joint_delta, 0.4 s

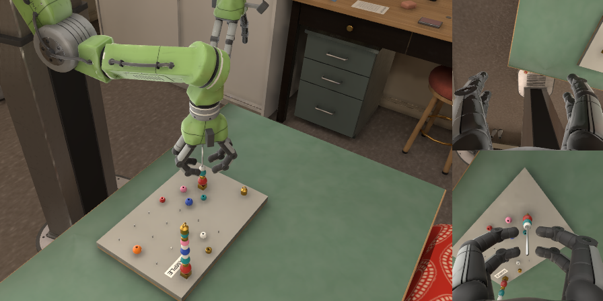R joints 1 -11 25 85 137 124 100, 434 -205 91, 0 0 -100, 81 59 0, 24, tips 18 -20 131, 18 20 131, -18 20 131, -18 -20 131. L joints -16 -41 72 81 120 147 -133, 372 111 223, 0 0 -100, 0 -100 0, 126, tips 18 74 147, 18 -74 147, -18 -74 147, -18 74 147. Torso joints 799. Base. Camera 699 -861 726, -24 73 -63, 94 34 4

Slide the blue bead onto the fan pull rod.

R527465592532393655411501t500500500i500501500m500501500r500499500 L500500500500500500500500 B500500500
